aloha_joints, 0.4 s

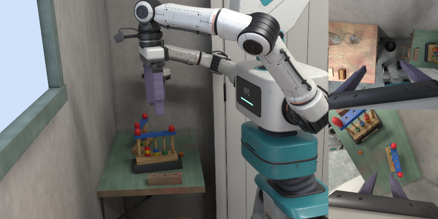R joints 100 93 -82 85 -93 106 129, 335 -616 205, 1 -1 -100, 68 -73 2, 44. L joints 144 14 -125 66 -37 99 -140, 473 121 415, 0 0 -100, 0 -100 0, 128. Torso joints 388. Base. Camera 674 1291 750, -18 -94 -28, -98 21 -6
[2.505, 0.243, -2.173, 1.151, -0.651, 1.729, -2.447, 1.00, 1.743, 1.631, -1.439, 1.490, -1.615, 1.857, 2.244, 0.35, 0.388, 0.000, 0.000, 0.000]

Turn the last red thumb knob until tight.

[2.506, 0.244, -2.173, 1.153, -0.652, 1.727, -2.446, 1.00, 1.739, 1.676, -1.428, 1.584, -1.584, 1.873, 2.298, 0.35, 0.388, 0.000, 0.000, 0.000]
